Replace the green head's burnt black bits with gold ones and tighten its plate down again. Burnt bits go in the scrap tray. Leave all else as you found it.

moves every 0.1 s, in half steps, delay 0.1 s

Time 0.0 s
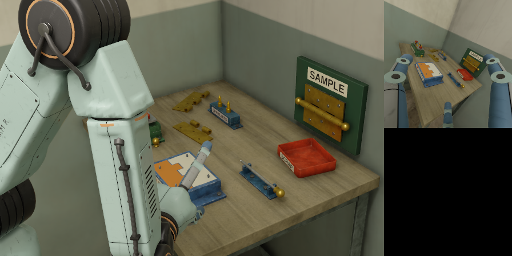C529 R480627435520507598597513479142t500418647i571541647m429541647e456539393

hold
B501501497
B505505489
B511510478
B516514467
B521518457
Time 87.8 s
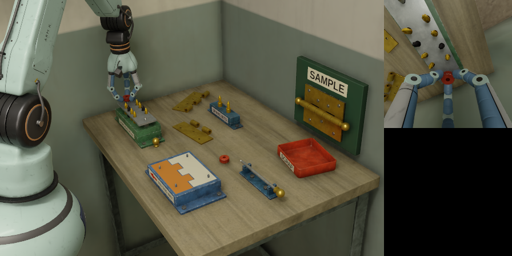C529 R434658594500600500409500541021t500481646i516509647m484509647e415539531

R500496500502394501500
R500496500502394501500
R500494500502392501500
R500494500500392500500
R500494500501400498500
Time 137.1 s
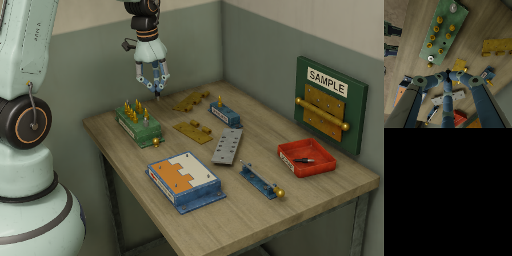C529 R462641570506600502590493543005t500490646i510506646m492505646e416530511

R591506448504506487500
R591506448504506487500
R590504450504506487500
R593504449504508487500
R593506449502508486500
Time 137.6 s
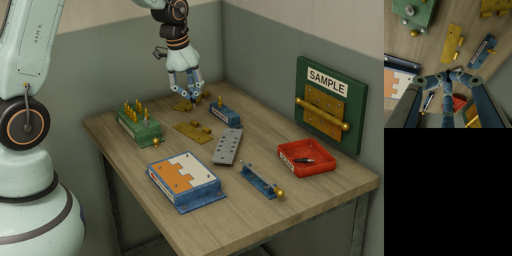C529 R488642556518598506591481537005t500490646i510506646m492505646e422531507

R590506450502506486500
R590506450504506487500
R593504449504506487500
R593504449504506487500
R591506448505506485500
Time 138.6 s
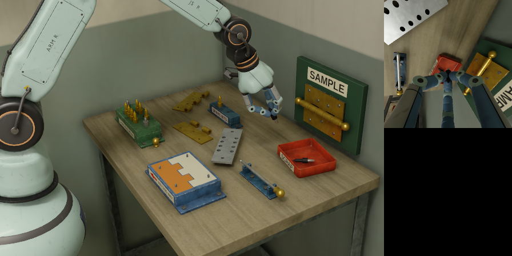C529 R539645528541591510588458524005t500490646i510506646m492505646e443540502

R583530466503506488500
R569546480502504492500
R547546494
R526536501
R512522503
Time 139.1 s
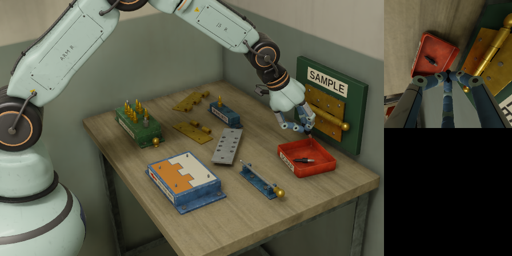C529 R558654522547588510586452520005t500490646i510506646m492505646e456552501

hold
hold
hold
hold
R500516500
R500534500
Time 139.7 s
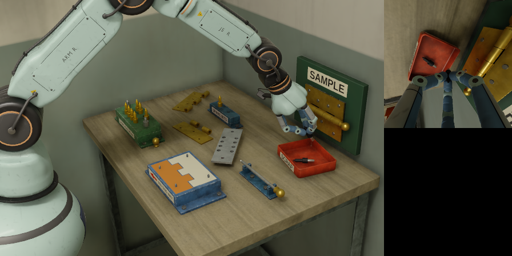C529 R559656522547587510585451520005t500490646i510506646m492505646e458554502

R500544500
R498548499
R498540499
R500524500
R500512500
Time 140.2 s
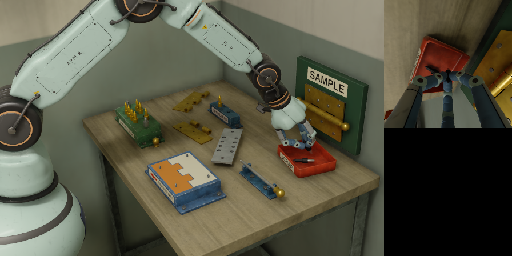C529 R559667522547588510585452520005t500490646i510506646m492505646e462559502

hold
hold
hold
Rt500503499i497498498m503498498
Rt500499500i499500500m501500500
Rt500498500i502501500m498501500
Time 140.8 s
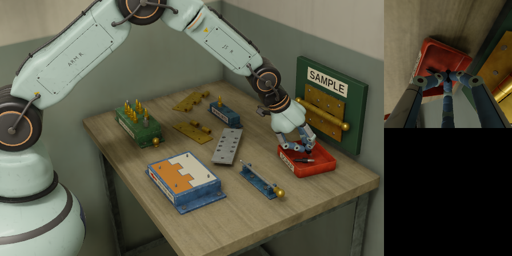C529 R559668522547587510585451520005t500490647i510506646m491505646e463560503

Rt500496500i503502500m496502500
Rt500494500i505503500m494504500
Ri504502500m495503500
hold
hold
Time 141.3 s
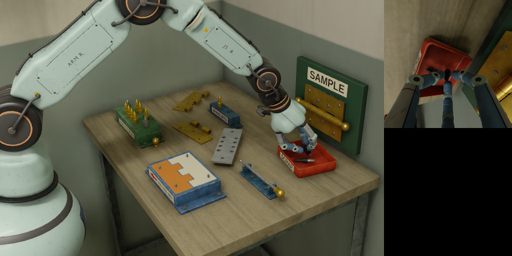C529 R559668522547587510585451520017t500483647i514508647m486508646e463560503

R500488500
R500468500
R497446505
R490428515499500502500
R476432537498496508500
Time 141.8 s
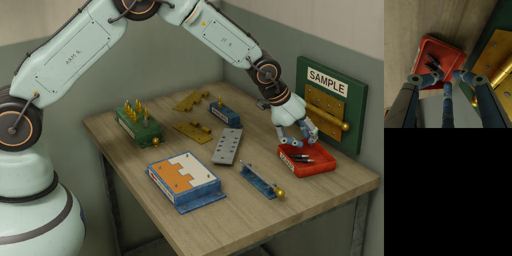C529 R558662523547587510585451520019t500483647i515509647m485509646e460556502

R455458565496492513500
R445482582494492517500
R440494589494492517500
R438498592494490517500
R439500590494490517500
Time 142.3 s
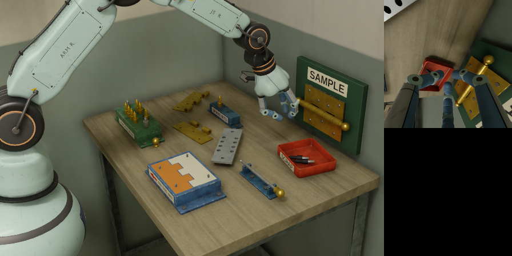C529 R546651540536593509589463526019t500483647i515509647m485509646e452551509

R439500590495490520500
R439500590495490520500
R438502588494492517500
R438500588494492517500
R439500590496490518500
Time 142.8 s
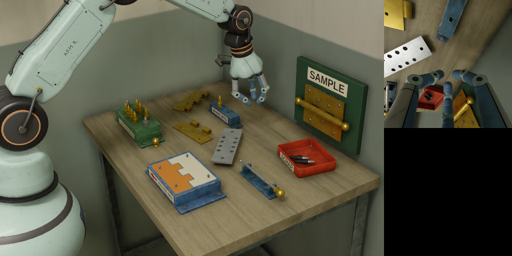C529 R528651565520598505591479536019t500482647i515509647m485509646e449553520

R439500590496490518500
R440502589494490517500
R442504585494492517500
R455514565496494513500
R476528537498496508500
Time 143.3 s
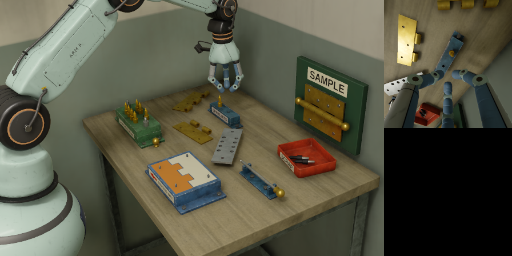C529 R511652589504600501590496544019t500482647i515509647m485509646e448562533

R491528514
R498514504
hold
hold
hold
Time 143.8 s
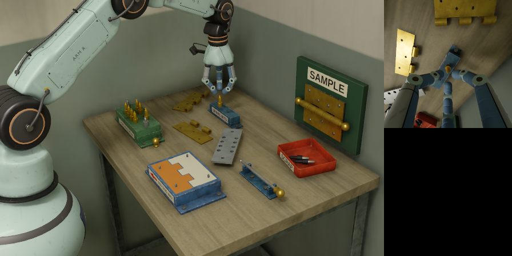C529 R507656594500600500589500546019t500482647i515509647m485509646e448566537

hold
R501512498
R501524498
R501528498
R500526500
R500526500
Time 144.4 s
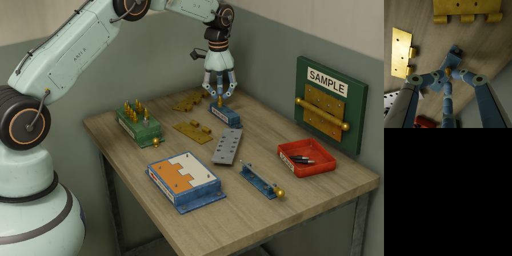C529 R507661594500600500589500546019t500482647i515509647m485509646e449567537

R500524500
hold
R500502500
hold
hold
R500500500t500506500i496498500m504498500
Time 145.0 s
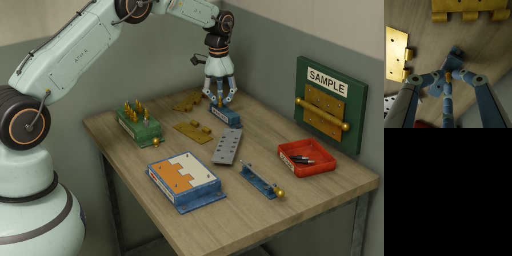C529 R507665594500600500589500546019t500482647i515509647m485509646e450569538

hold
Rt500506500i496498500m504498500
Rt500506500i496497500m504497500
Rt500506500i496497500m504497500
Rt500500499i500500499m504497500
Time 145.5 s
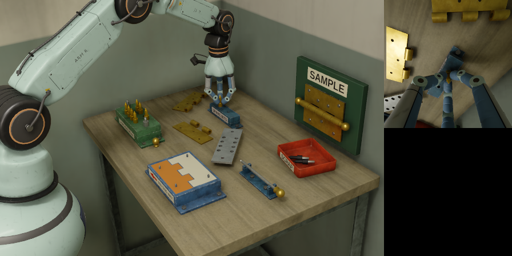C529 R507665594500600500589500546007t500490647i511507647m490506647e450569538

Ri500500499m505498500
Rt500505498i495497498m503499498
Rt500509498i492495497m504498497
Rt500507498m503499497
Rm503498498
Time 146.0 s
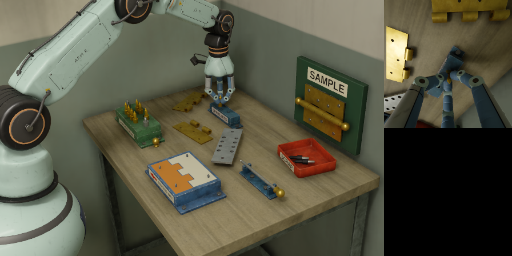C529 R507665594500600500589500546004t500492647i511507647m492505647e450569538

Ri494495497m504497498
hold
hold
R500490500
R500476500i493494496
R500466500m505497497
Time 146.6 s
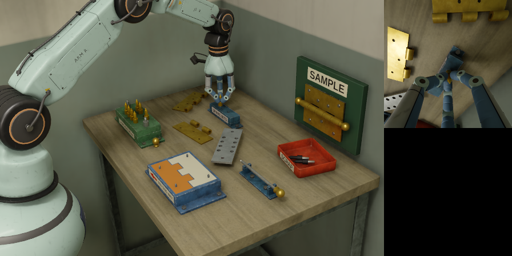C529 R507663594500600500589500546004t500492647i511507648m492505647e450569538

R500460500
R500442500
R496426500
R472430493
R444442487
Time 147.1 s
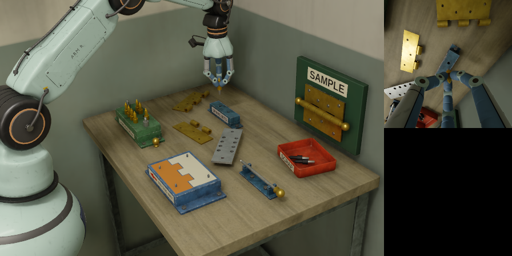C529 R506648593501600500589499546004t500492647i511507648m492504646e447563536

R419466479m505498497
R405488477499500502500
R399498474t500506497i492493495
R400500472m505497497
R399500474
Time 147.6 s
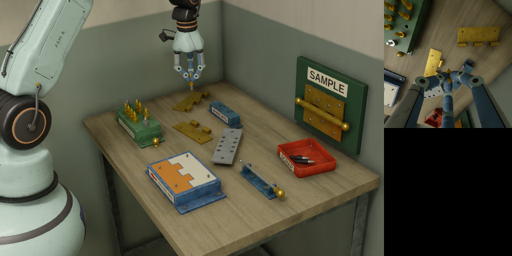C529 R482642587501600500589499546004t500492647i511507647m492505646e433545527

R401498475
R401498475
R401500475
R412508476
R427520481
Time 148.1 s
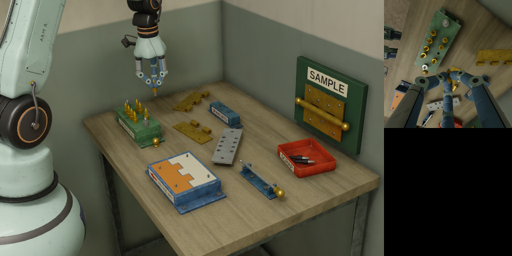C529 R455642580501600500589499546004t500492647i511507647m492505646e419533518

R457536488
R486546498
R500548500
R503540499
R500522500
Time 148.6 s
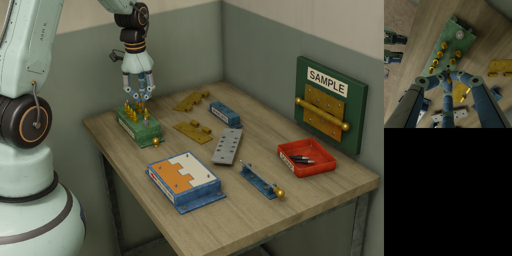C529 R447653578500600500589500546004t500492647i511507647m492505646e417533519

hold
R500500500
hold
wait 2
R500504500
R497508501
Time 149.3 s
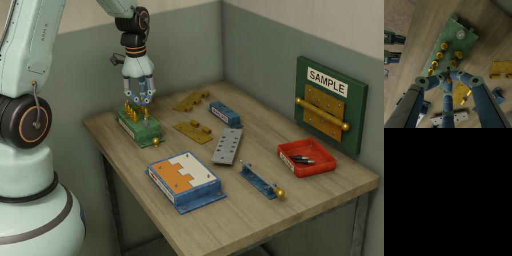C529 R447655578500600500589500546004t500492647i511507647m492505646e418534521

R497510501
R500510500
R500512500
R502512501i491493495m505498498
R502510501
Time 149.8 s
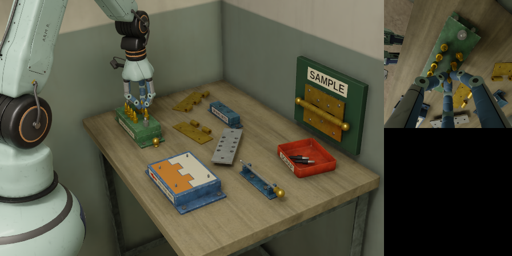C529 R447658578500600500589500546004t500492647i511507647m492505646e419535522

R503510499
R501512498
R501510498
R502506501
hold
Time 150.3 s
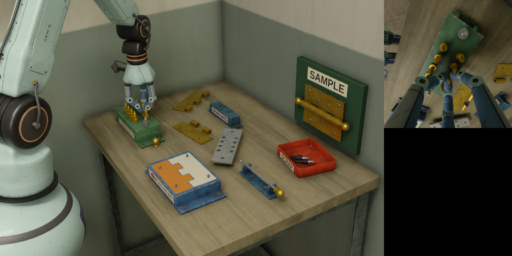C529 R447661578500600500589500546004t500492647i511507647m492505647e420537524

R500500500
hold
Rt501504498i493494496m504498498
Rt500501499i498498499m501499499
Rt500499500i501501500m499501500
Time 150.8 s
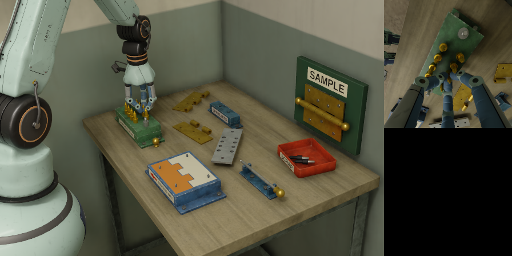C529 R448661578500600500589500546004t500492647i511507647m492505647e420537524

Rt500497500i503502500m497502500
Rt500495500i504502500m496503500
Rt500494499i503501499m496502500
Rt500497499i500499499
Ri498499499
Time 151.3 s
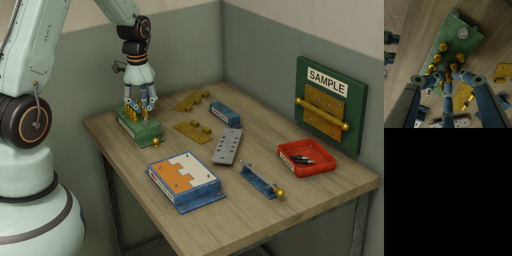C529 R448661578500600500589500546015t500485647i515509647m488507647e420537524

R500498500
R500484500
R500470500
R500466500
R500470500
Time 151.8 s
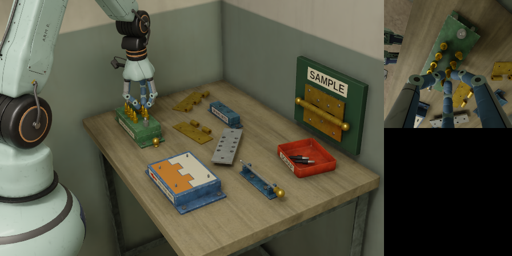C529 R448657578500600500589500546014t500485646i513508646m487507647e419535522

R499482502
hold
R500500500
hold
R503498499t500494500i505503500m495503500
R512490493500504500500t500482500i516509500m484509500
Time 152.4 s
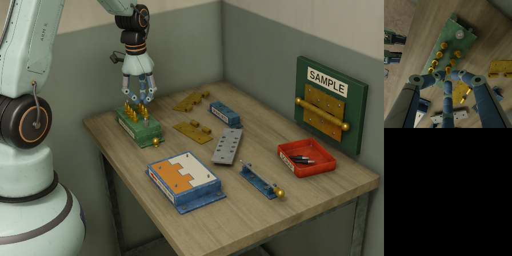C529 R447653578500600500589500546014t500485646i513508646m487507647e418534520

R526482483500508500500t500471500i525514500m475515500
R551486467500518500500t500468500i529516500m471517500
R578494453500526500500
R593500445500530500500
R597500442498532499500
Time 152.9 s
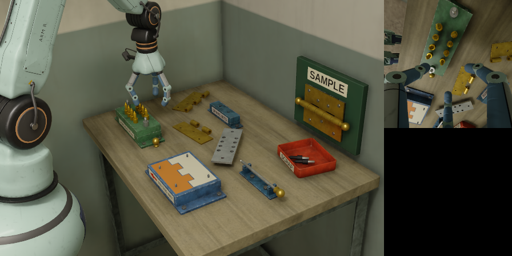C529 R458650571500600500594500534083t500449647i542524647m458525647e421533516

R592500442498530499500
R592500442499530497500
R594502443499532497500
R594500443498532499500
R595500441500532500500
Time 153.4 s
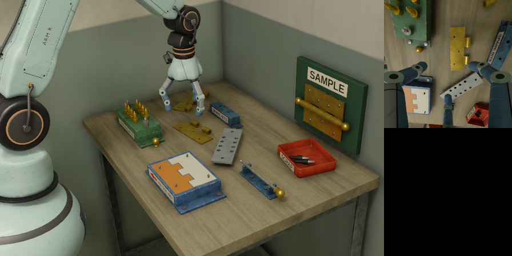C529 R485650555500600500600500505091t500446646i547526646m453527647e431536512

R594502443500530500500
R590508446498530499500
R581518450499528497500
R551540467499518497500
R519558487
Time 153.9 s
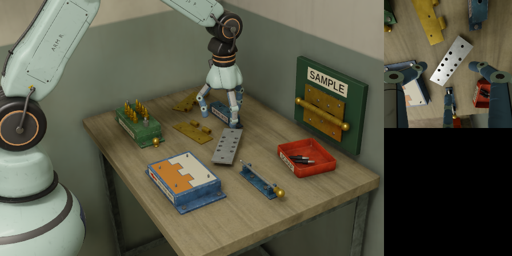C529 R510652540499600500597501476092t500446646i547527646m453527647e444543509

R503556499
R499544502
R499526502
R500508500
hold
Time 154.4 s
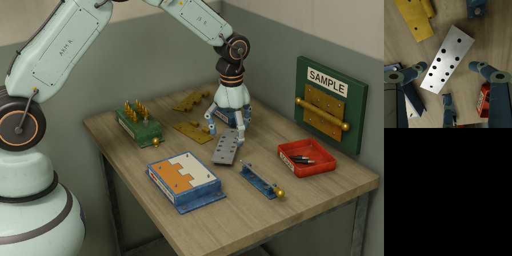C529 R512665539500600500597500474092t500446646i547527646m453527647e450549511

hold
hold
R498516499
R497534501
R499540502
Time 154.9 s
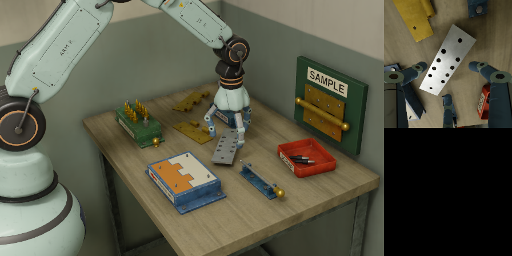C529 R512667538500600500597500474092t500446646i547527646m453527647e450550511

R499536502
R493528501
R488518501
hold
R497502501
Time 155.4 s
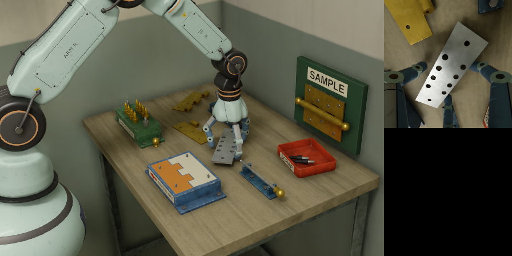C529 R511675539500600500597500474092t500446646i547527646m453527647e453553513

hold
hold
Rt500511500
Rt500522501
Rt500521501
Rt500520500
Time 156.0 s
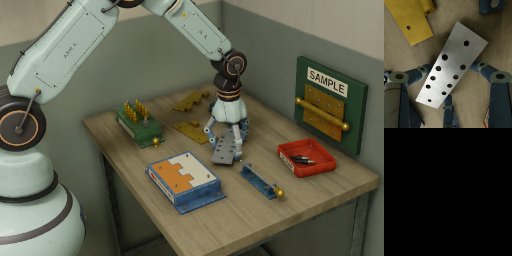C529 R510675539500600500597500474084t500459648i547527646m453528647e453553513

Rt500522498
Rt500521496m501496500
Rt500518496i499493500m501493500
Rt500515496m501490500
Rt500514497
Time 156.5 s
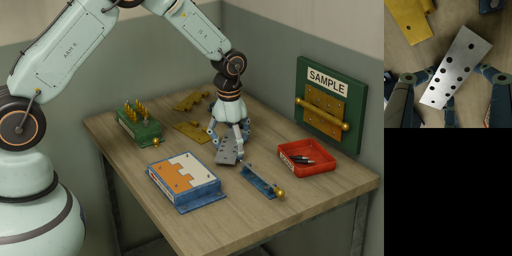C529 R510675539500600500597500474083t500467650i547534646m453534646e453553513

hold
hold
R500494500
R500490500
hold
R500494500
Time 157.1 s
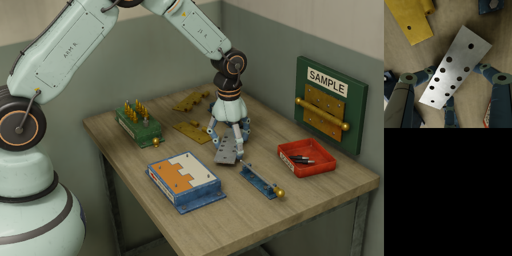C529 R510674539500600500597500474083t500467650i547533646m453533646e453553513

hold
hold
R500478500
R500458500
R500434500
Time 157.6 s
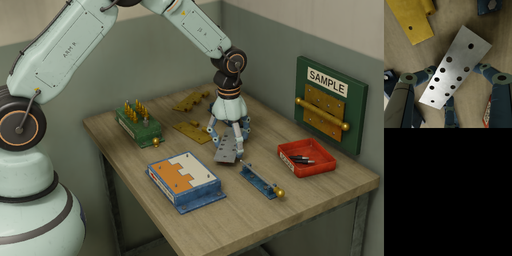C529 R511672539500600500597500474083t500467650i547533646m453533646e452552513

R499418502
R490414506500498500500
R475424515500492500500
R449450529500484500500
R427482541499478502500
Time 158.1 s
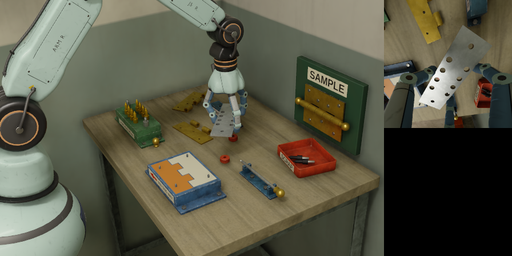C529 R508652541501600500597499477083t500467650i547533646m453533646e442542509

R418496547499474502500
R416498551500474500500
R417498549502474501500
R417498549501474503500
R416498546499474502500
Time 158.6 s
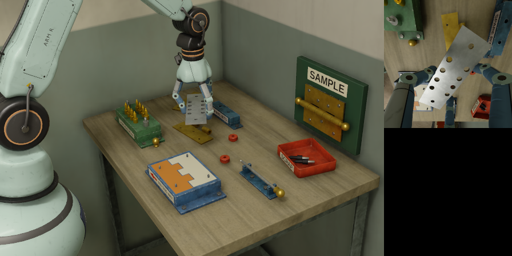C529 R486650553501600500600499500083t500467650i547533646m453533646e431536511

R418498547500474500500
R417498549502474501500
R417496549501474503500
R418496547501474503500
R418498547502474501500
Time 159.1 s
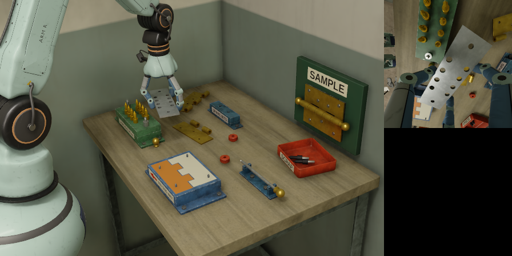C529 R463650566500600500597500525083t500467650i547533646m453533646e421533514

R418500547500474500500
R426502542500478500500
R451516528501486503500
R476528513501492503500
R494520504
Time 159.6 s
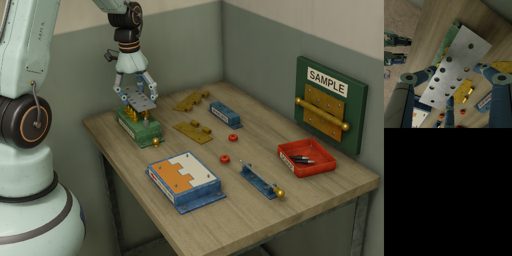C529 R443652578501600500589500545083t500467650i547533646m453533646e416533519

hold
hold
hold
hold
R501500498
